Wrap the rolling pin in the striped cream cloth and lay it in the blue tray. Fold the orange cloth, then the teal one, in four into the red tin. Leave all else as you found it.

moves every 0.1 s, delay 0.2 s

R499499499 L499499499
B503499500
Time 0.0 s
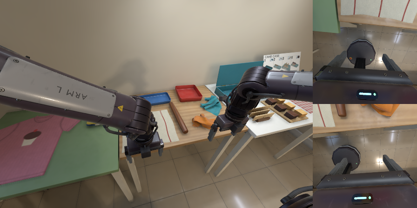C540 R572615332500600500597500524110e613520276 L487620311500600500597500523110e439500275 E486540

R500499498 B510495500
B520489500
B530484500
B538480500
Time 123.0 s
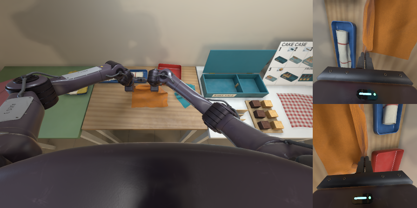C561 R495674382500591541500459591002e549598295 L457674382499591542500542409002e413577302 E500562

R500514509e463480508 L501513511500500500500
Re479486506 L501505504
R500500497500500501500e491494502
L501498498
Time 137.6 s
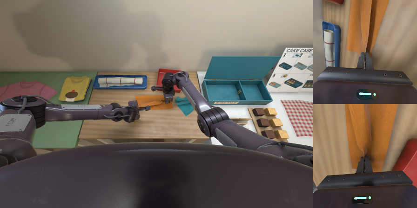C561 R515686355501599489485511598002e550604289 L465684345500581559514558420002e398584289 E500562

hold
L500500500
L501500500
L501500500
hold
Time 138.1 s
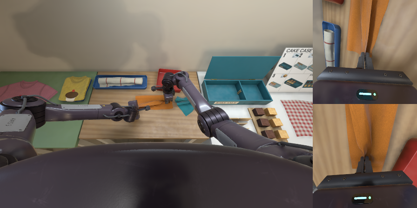C561 R515686355501599489485511598002e550604289 L465684345500581559514558420002e398584289 E500562

hold
hold
R503499492500502500500
R506498486500504500500
R507498484500504500500
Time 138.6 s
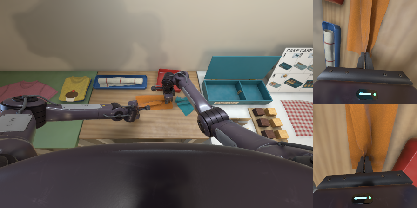C561 R516686354501599489486511598002e550605288 L465684345500581559514558420002e398584289 E500562

R506498487500503501500
R504499492500502500500
hold
R501499499
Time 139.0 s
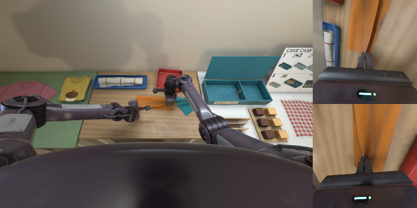C561 R518685349500599490491510599002e551609282 L465684346501581559514558420002e398584289 E500562

hold
hold
R502499499500500500524 L500499499500499500518
hold
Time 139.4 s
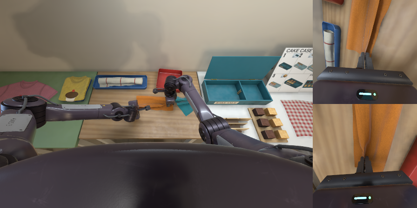C561 R518685349500599490491510599002e552609282 L465684346501581559514558420002e398584289 E500562

R501499499
hold
hold
hold
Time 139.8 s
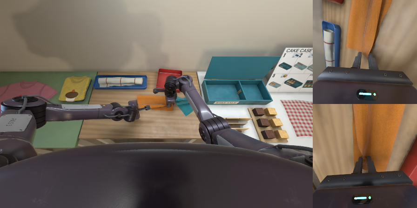C561 R518685349500599489491511599026e551609282 L465684346500581559515558420020e398584289 E500562

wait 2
R501497499 L501498497
R501487500 L500489491
R500476501 L500480486
R499473501e484500499 L500478484e490491497
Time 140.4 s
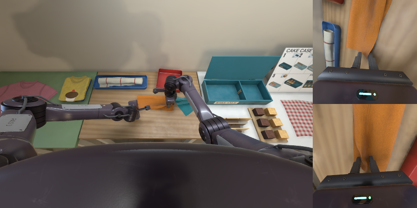C561 R518684349501599489491511599026e551609282 L465683345500581558515558420020e396583288 E500562

R500476500e483501497 L500481486
R501486499e490499499 L500489492
Re498498502
hold
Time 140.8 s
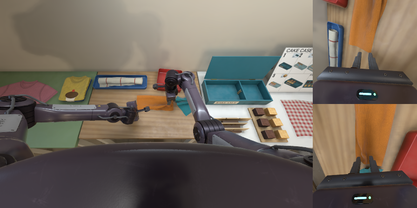C561 R518674350500599490491510599026e544610281 L465675339500581559515558420020e393580287 E500562

hold
hold
L501499498
R502503504501502500482
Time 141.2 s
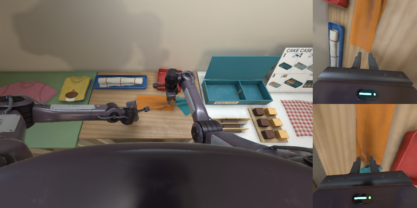C561 R518674350500599489491511599026e544610280 L465675339500581559515558420020e392580286 E500562

R506512516504506500500
R511518523506508500500
R512521523506507500500
R508521516505505500500
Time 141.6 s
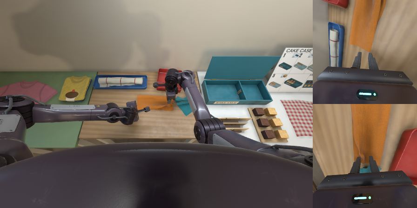C561 R520677355500600493497507600026e551608285 L465675339500581559515558420020e393580287 E500562

R504519507503503500500
R502514501
hold
hold
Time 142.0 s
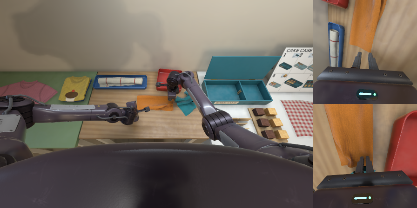C561 R522687361500600498504502600006e554606287 L465675339500581559515558420020e392580286 E500562

hold
hold
R500501492500500500540
R500501487500500500540
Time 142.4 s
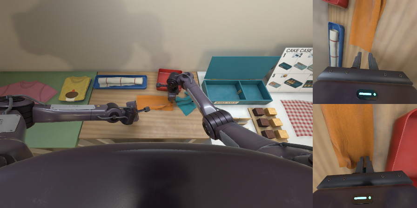C561 R522687361500600499503501600006e555606288 L465675339500581559515558420020e393580287 E500562

R500501484500500501540
R500501483499500501540
R500501484499500500540
R500501486500500500539
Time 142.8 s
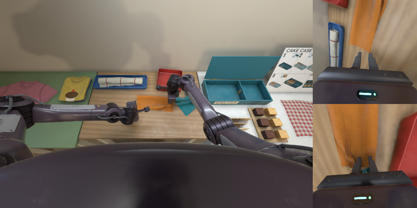C561 R522687356500600499503501600035e556609282 L465675339500581559515558420020e393580287 E500562

R501501491
R501499496499500500500
R501488497
R500475498
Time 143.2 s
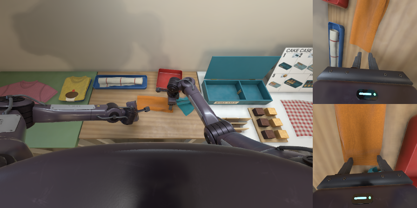C561 R522687353500600499504501600073e556611279 L465675339500581559515558420020e393580287 E500562

R500471498
R500475498
R501486499
R501495499
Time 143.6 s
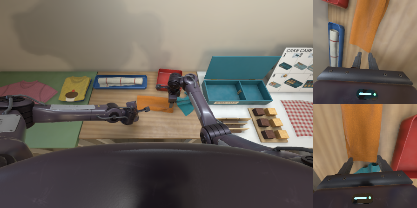C561 R522676352500600499504501600074e551612277 L465675339500581559515558420020e393580287 E500562

hold
hold
R505497494502501500468 L507500502498492497524
R511494489504502500500 L514500504495483494500
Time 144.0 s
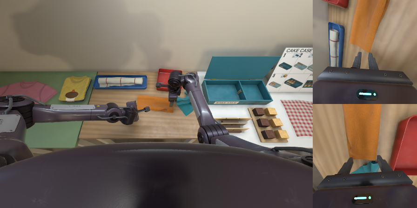C561 R522675352500600498504502600074e550612277 L465675339500581559515558420020e393580287 E500562

R514492486505503501500 L519499505492479492500
R515491485506503501500 L521499506492476490500
R515491484506503500500e503511471 L520500507492475490500
R515491484506503500500e503509471 L520499507492475490500
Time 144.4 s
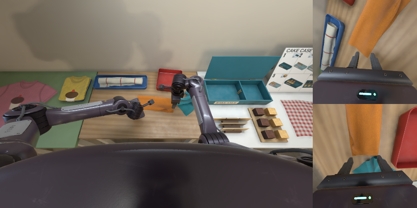C561 R527672347499600506507494600063e551617267 L472675342494587549546546424044e401593283 E500562

R514490484506503500500e505507475 L521499507492475490500
R515490485506503500500e508505477 L521499507491475490500e543522498
R515491485505503500500e509504476 L521499508491475490500
R515492485505504501500e511503475 L522498508492475490500
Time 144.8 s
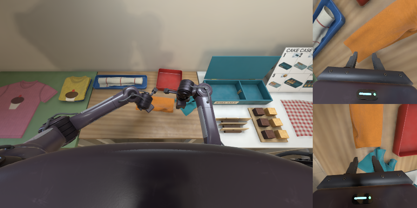C561 R533668341499599516512485598042e553621254 L481675345492594534578527443044e418606280 E500562

R515491485506504501500e513502476 L522499506492476490500
R514491485506503500500 L521499506492476491500
R512492487505502500500 L518499505493479492500
R509494490504502500500 L515498504495484494500
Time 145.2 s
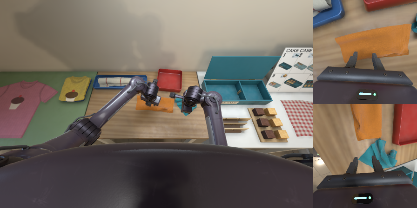C561 R540664335500597524518476596042e559622243 L491675349497598519596508475044e435610280 E500562

R504497494 L508498503498491497500
hold
R499499499
hold
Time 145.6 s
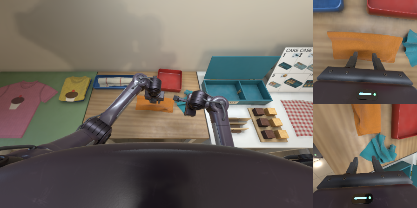C561 R542663332500596528519473594042e562621239 L495675350499599514599502490044e441610281 E500562

hold
hold
L499499498
L498499498
hold
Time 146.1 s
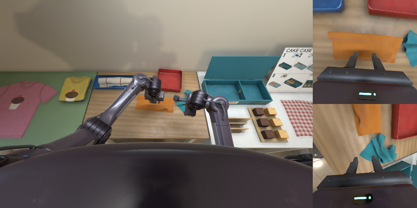C561 R542663332500596528519473594042e562621239 L495675350500599514599502490044e441610281 E500562

hold
hold
B500496500
B500486500
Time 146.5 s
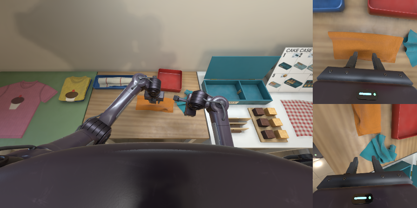C561 R542663332500596527519473594042e562621239 L494675350499599514599502490044e441610281 E500562

B500471500
L504499498500500500500 B500459500
B500454500
L504499499 B500455500
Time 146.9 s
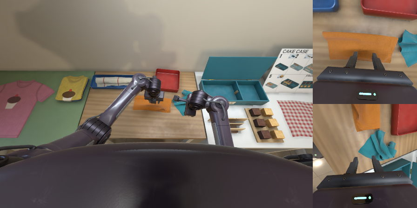C561 R544662332501596528519473594042e564621238 L496675350500599514599501489044e444610281 E500562

B500462501
B500475501
hold
hold
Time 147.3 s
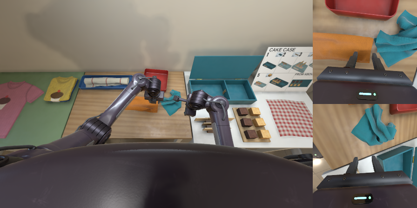C561 R541663332500596527519473594042e559621239 L493675350499599514599502489044e438610281 E500562

hold
hold
hold
hold
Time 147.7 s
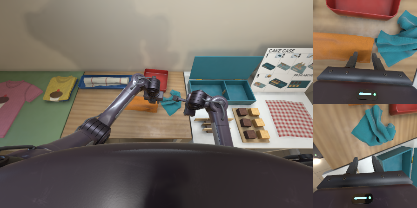C561 R543662332501596528519473594042e564621239 L495675350500599514599501490044e442610281 E500562

hold
hold
hold
hold
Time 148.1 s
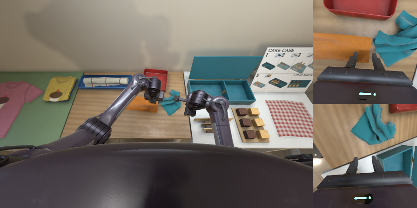C561 R542663332500596527519473594042e561621239 L494675350500599514599502490044e440610281 E500562

L501509499496500501500
L503519499491500502500
L503522499491501503500
L502520499493501502500
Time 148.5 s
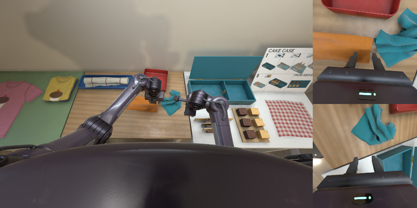C561 R542663332500596528519473594042e562621239 L495679350498600507599502489044e445608284 E500562

L500518498
L499514498
L498508498
hold
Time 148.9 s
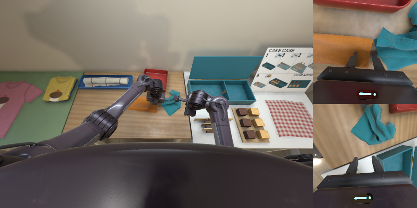C561 R542663332500596527519473594042e562621238 L496687350497600501599504488044e448605287 E500562

hold
hold
L499503498500499501460
L499503498500499501460
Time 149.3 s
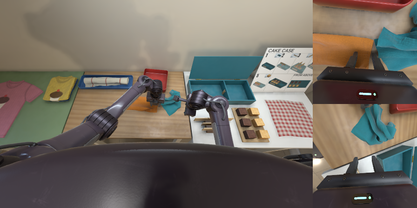C561 R542663332500596528519473594042e562621239 L496687350497600501599503488044e448605288 E500562

L499503498500500501460
hold
hold
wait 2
L496503498500500501490
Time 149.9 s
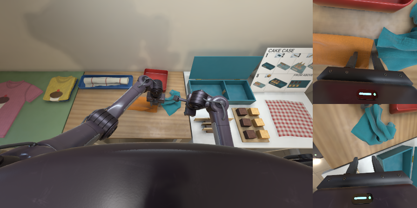C561 R542663332500596528519473594042e562621239 L496687350497600501599503488035e448605288 E500562

L498503497500500500490
L499503497500500500495
hold
hold
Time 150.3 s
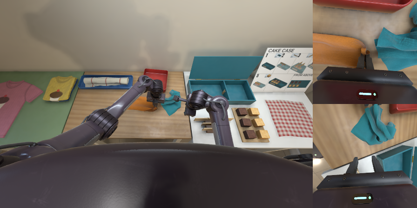C561 R542663332500596528519473594042e562621239 L496687350496600501599504488004e448605288 E500562

hold
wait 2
L498502497
L498497498
L499491499
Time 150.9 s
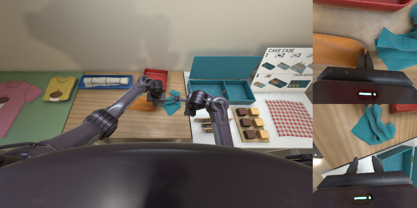C561 R542663332500596528519473594042e562621239 L496687350496600501599504488003e448605288 E500562

L499486499
L500486498
L500492498
L499497499
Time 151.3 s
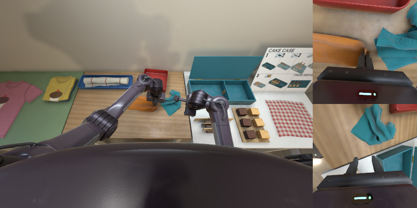C561 R542663332500596527519473594042e562621238 L495683350496600501599504488003e448606286 E500562

hold
hold
L492485500499499494500
L485471500498499488500
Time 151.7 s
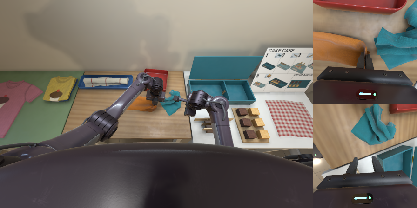C561 R542663332500596527519473594042e562621238 L495682350496600501599504488003e448606286 E500562

L481469501498500487500e500508489
L483474501499500489500e510506490
L490485500499500494500e510502495
L496494499e504499500
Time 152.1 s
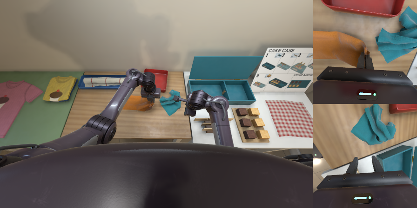C561 R542663332500596528519473594042e562621238 L490672351512599499599488489003e449610281 E500562

L499498498500500500500
L499499499
hold
hold
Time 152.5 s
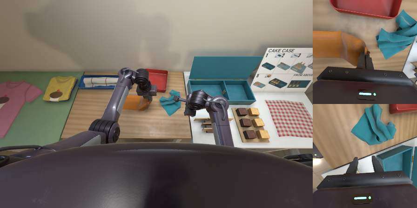C561 R542663332500596527519473594042e562621238 L488669351515599498598485489003e449610281 E500562

L485493501506499501500e496508489
L469487503511499501500e491516475
L458487503512499499500e486516471
L454491504510499496500e484513474
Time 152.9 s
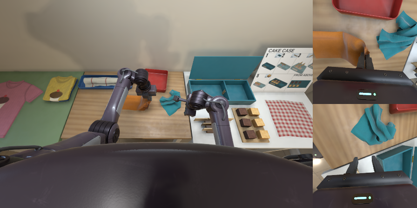C561 R542663332500596527519473594042e562621238 L483667351514599504598486489003e448613275 E500562

L456501504504500491500e494506488
L462510505498501486500e505497507
L470516504494501484500e508490521
L475519502492501485500e502487527
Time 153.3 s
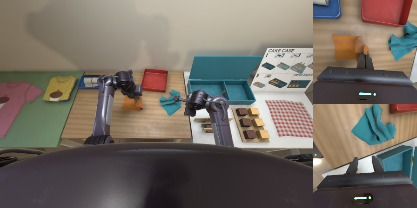C561 R542662332500596528519473594042e562621239 L465666354524596514597477488003e447616270 E500562

L478521501491501485500e490485528
L479523501490501485500e477485527
L482522500491501487500e469485523
L485520500492500490500e466485519
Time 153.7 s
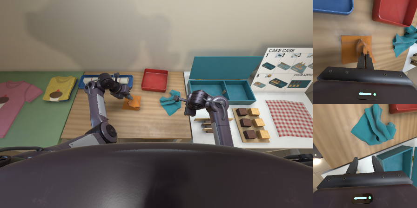C561 R542663332500596527519473594042e562621238 L454675355548588502588453491003e442610282 E500562

L491512499496500495500
L498503498499500499500
L502499498500500500500
hold
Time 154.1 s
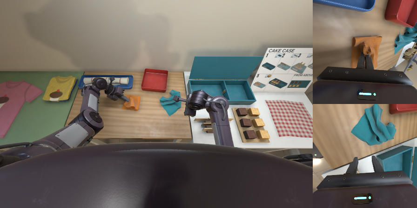C561 R543663332500596527519473594042e563621238 L449683356558581493581441495003e434606286 E500562

hold
hold
hold
hold
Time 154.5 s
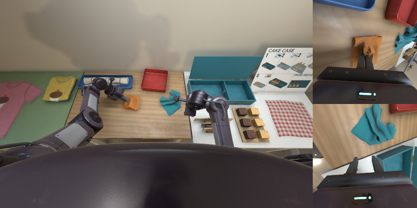C561 R542663332500596527519473594042e562621239 L449682356558581493581441495003e433606287 E500562

L501498498
hold
hold
hold
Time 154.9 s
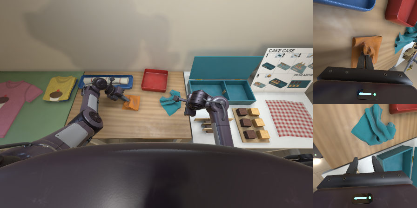C561 R542663332500596527519473594042e562621238 L449682356558581493581441495003e434606287 E500562

L500499499
L495500498
L490500498
L492500498
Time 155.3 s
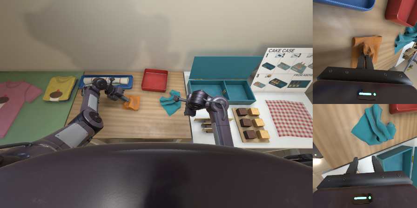C561 R542663332500596527519473594042e562621238 L448682356558581493581441495003e433606287 E500562

hold
hold
hold
hold
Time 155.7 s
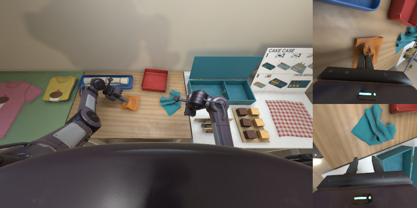C561 R542663332500596527519473594042e562621238 L446683355558581493581441495003e432605287 E500562

L501498499500500500523
hold
hold
L500499498
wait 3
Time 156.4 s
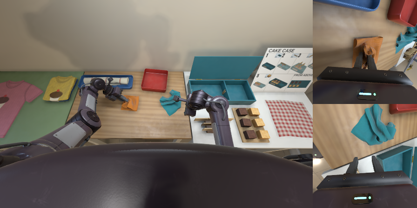C561 R542663332500596527519473594042e562621238 L446683355558581493581441495026e432605287 E500562

hold
L499497499
L493488500
L488478501501500501500
L496477500504500508500e524506496
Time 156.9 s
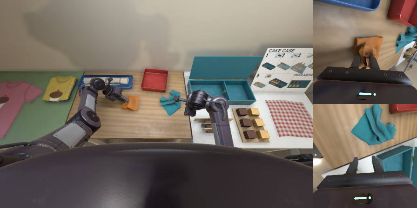C561 R542663332500596527519473594042e562621238 L444681356558581493581441495026e431605287 E500562

L509482498507499516500e547517482
L520489496508498520500e544523467
L527494497509498521500e524525456
L529496498509499520500e501523453
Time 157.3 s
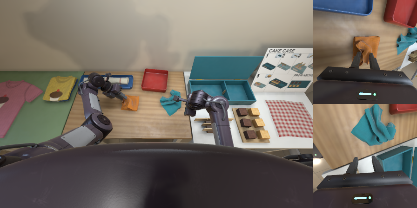C561 R542663332500596527519473594042e562621238 L446674356540591502591460493026e447611280 E500562

L528497498509499519500e482517461
L526497498509499518500e471511473
L525498498508499516500
L520499497506500512500
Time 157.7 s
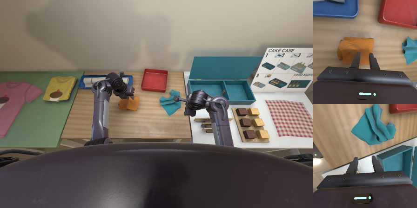C561 R542662332500596528519473594042e562621239 L458672356511598515599490491026e442619263 E500562

L510500497503500506500
hold
hold
L498510499494499501518
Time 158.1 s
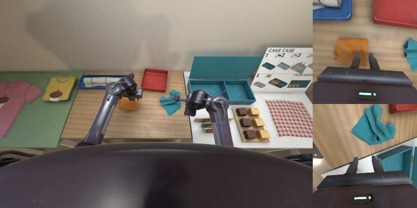C561 R542662332500596527519473594042e562621239 L463672355500598521600502492026e434619262 E500562

L496522498489498503500
L496526498487497504500
L496525498488497504500
L498521498493498502500
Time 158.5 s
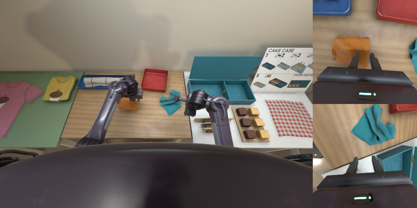C561 R542662332500596528519473594042e562621239 L462680355496600507600505494044e437617268 E500562

L499517497
L498510497
hold
hold
